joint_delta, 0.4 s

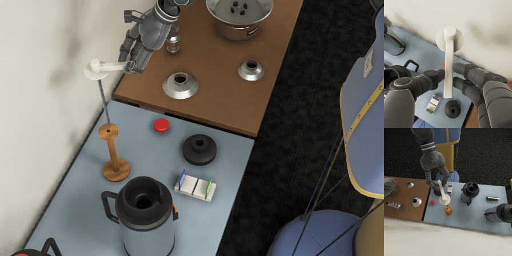R joints 129 30 -115 123 -63 -6 -97, 749 -60 510, 52 9 -85, 16 -99 -1, 10, tips 0 -15 176, 15 17 178, -15 17 178. Torso joints 758. Base. Camera 516 873 1500, 5 -60 -80, -100 -8 0

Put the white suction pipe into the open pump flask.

R545416545484449568628490t500523489i500483493m500481492
